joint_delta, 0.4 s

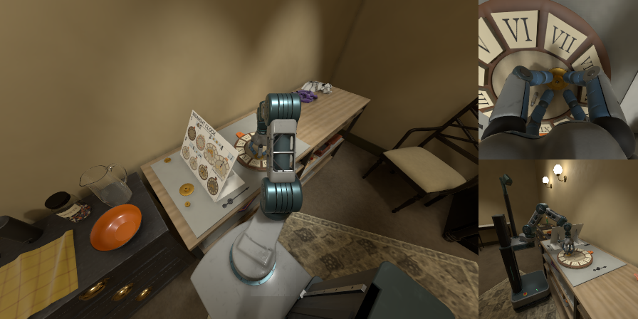R joints 71 -32 33 99 0 48 -82, 431 -418 880, 0 0 -100, 74 68 0, 35, tips 0 -27 157, 26 0 157, 0 27 157, -27 0 157. Torso joints 590. Base. Head -41 48. Camera 0 111 1566, 51 -43 -74, -65 -76 0

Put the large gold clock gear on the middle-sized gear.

R470478372535500593553498t500500501i500500501m500499500r501500501
